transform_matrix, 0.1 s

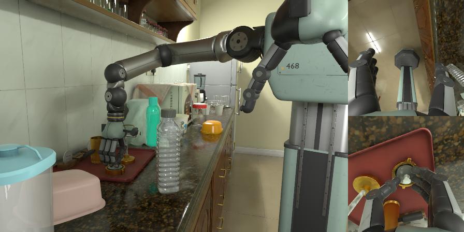R 395 -572 884, 6 2 -100, 97 24 6, 24, tips 0 -21 145, 23 19 146, 0 20 147, -23 19 147. L 585 63 1152, 0 0 -100, 0 -100 0, 126, tips 0 76 145, 23 -74 147, 0 -74 147, -23 -74 147. Base. Camera 964 137 1191, -78 -60 -16, -61 79 1
right matrix: -0.239 0.969 0.063 0.395 0.971 0.239 0.015 -0.572 0.000 0.065 -0.998 0.884; gripper: 0.024; thumb: 0.000 -0.021 0.145; index: 0.023 0.019 0.146; middle: 0.000 0.020 0.147; ring: -0.023 0.019 0.147
left matrix: 1.000 0.000 -0.002 0.585 0.000 -1.000 0.002 0.063 -0.002 -0.002 -1.000 1.152; gripper: 0.126; thumb: 0.000 0.076 0.145; index: 0.023 -0.074 0.147; middle: 0.000 -0.074 0.147; ring: -0.023 -0.074 0.147
base: 0.000 0.000 0.000

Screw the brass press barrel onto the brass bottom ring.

right matrix: -0.265 0.962 0.061 0.395 0.964 0.264 0.018 -0.572 0.001 0.064 -0.998 0.892; gripper: 0.031; thumb: 0.000 -0.026 0.145; index: 0.023 0.024 0.146; middle: 0.000 0.024 0.147; ring: -0.023 0.024 0.147
left matrix: 1.000 0.000 -0.001 0.585 0.000 -1.000 0.001 0.063 -0.001 -0.001 -1.000 1.152
